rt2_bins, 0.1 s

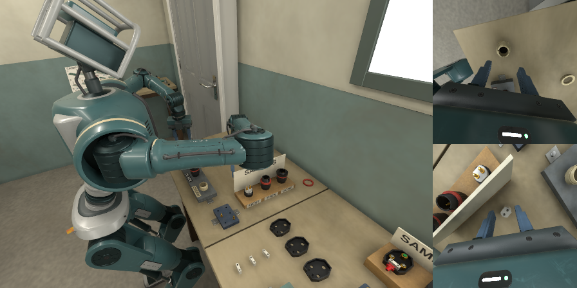R 425 -127 53, -12 -23 -97, -88 47 0, 43. L 301 220 82, 1 2 -100, 91 -41 0, 56. Base. Camera 103 -684 598, 33 79 -53, 90 -43 -8

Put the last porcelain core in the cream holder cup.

0 128 128 128 128 128 128 156 128 133 123 127 129 133 125 128 128 128
